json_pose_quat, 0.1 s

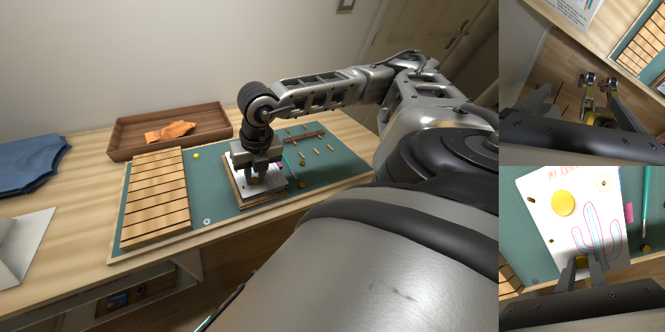R 296 -245 77, 0 0 -100, -44 -90 0, 24. L 298 248 364, 0 0 -100, 0 -100 0, 110. Base. Head -41 48. Camera 99 -52 427, 51 -45 -74, -66 -75 0
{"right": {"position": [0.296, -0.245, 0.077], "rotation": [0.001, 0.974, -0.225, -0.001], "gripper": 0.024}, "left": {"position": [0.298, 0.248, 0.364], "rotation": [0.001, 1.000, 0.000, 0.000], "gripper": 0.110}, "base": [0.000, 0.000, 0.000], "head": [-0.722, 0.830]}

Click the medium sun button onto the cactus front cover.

{"right": {"position": [0.296, -0.245, 0.075], "gripper": 0.034}}
